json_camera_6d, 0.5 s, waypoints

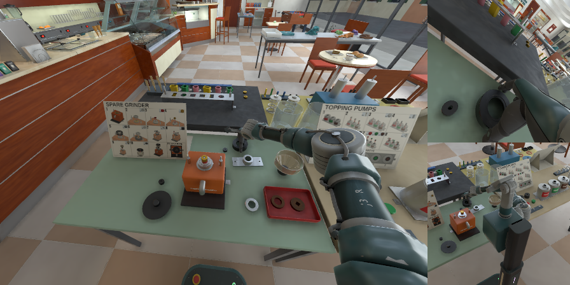R 157 3 839, -1 70 72, 9 -71 70, 96, tips 15 -12 123, 24 105 125, 6 107 125, -10 40 66, -22 39 59. Base. Head 6 46. Camera 636, 0 -69 -72
{"arm": {"position": [0.157, 0.003, 0.839], "rotation": [-0.996, -0.072, 0.057, 0.091, -0.713, 0.695], "gripper": 0.096, "thumb": [0.015, -0.012, 0.123], "index": [0.024, 0.105, 0.125], "middle": [0.006, 0.107, 0.125], "ring": [-0.010, 0.040, 0.066], "little": [-0.022, 0.039, 0.059]}, "base": [0.000, 0.000, 0.000], "head": [0.100, 0.801]}

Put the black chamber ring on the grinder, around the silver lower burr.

{"arm": {"position": [0.157, 0.008, 0.845], "rotation": [-0.996, -0.071, 0.057, 0.091, -0.714, 0.695], "gripper": 0.096, "thumb": [0.015, -0.011, 0.123], "index": [0.024, 0.106, 0.124], "middle": [0.006, 0.107, 0.125], "ring": [-0.010, 0.040, 0.066], "little": [-0.021, 0.039, 0.059]}, "base": [0.000, 0.000, 0.000], "head": [0.100, 0.801]}
